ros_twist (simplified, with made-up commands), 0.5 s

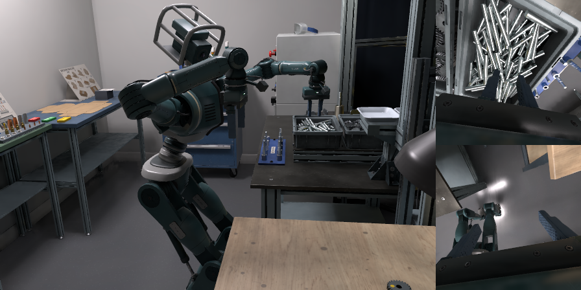R 309 -368 1098, 0 0 -100, 0 -100 0, 110. L 509 291 996, -4 14 -99, -96 -27 0, 32. Base. Camera 575 -1472 1410, -27 91 -30, 96 27 -4

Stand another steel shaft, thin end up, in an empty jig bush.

right_twist: {linear: {x: 0.000, y: 0.000, z: 0.000}, angular: {x: 0.00, y: 0.00, z: 0.00}}
right_gripper: {position: 0.110}
left_twist: {linear: {x: 0.010, y: -0.025, z: -0.086}, angular: {x: -0.06, y: -0.02, z: 0.06}}
left_gripper: {position: 0.017}
cmd_vel: {linear: {x: 0.000, y: 0.000}, angular: {z: 0.000}}
